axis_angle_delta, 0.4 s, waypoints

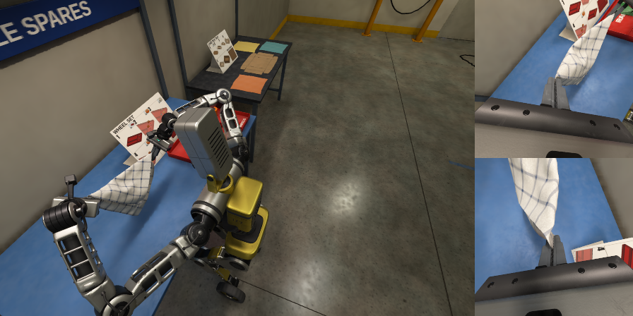R 431 -43 220, 33 55 -77, 94 -8 34, 2. L 399 297 362, 56 -47 -68, -82 -44 -37, 2. Base. Camera -219 475 1005, 25 -63 -74, -93 -37 0

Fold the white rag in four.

right position: -2.0 -1.5 3.6; rotation: -0.95 -0.29 -0.10 9.3; gripper: 0.0
left position: -0.7 1.1 -4.2; rotation: 0.45 -0.06 -0.89 14.5; gripper: 0.3
base: 0.0 0.0 0.0
